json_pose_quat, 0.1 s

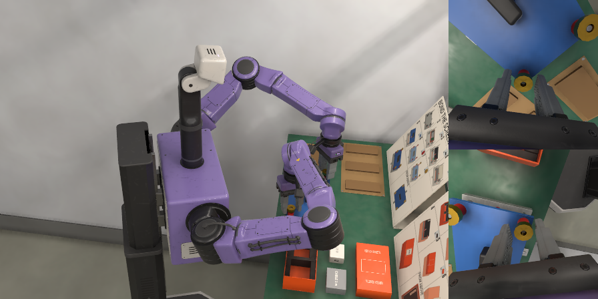R 360 -3 78, 0 0 -100, -100 -7 0, 38. L 528 153 77, 0 0 -100, -26 97 0, 38. Base. Camera -98 -1337 1325, 14 79 -59, 98 -18 0
{"right": {"position": [0.360, -0.003, 0.078], "rotation": [0.000, 0.733, -0.681, 0.000], "gripper": 0.038}, "left": {"position": [0.528, 0.153, 0.077], "rotation": [0.001, -0.132, 0.991, 0.000], "gripper": 0.038}, "base": [0.000, 0.000, 0.000]}

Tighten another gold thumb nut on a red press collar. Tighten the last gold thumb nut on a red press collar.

{"right": {"position": [0.360, -0.004, 0.078], "rotation": [0.000, 0.890, -0.455, 0.000]}, "left": {"position": [0.528, 0.154, 0.077], "rotation": [-0.001, -0.397, 0.918, 0.000]}}
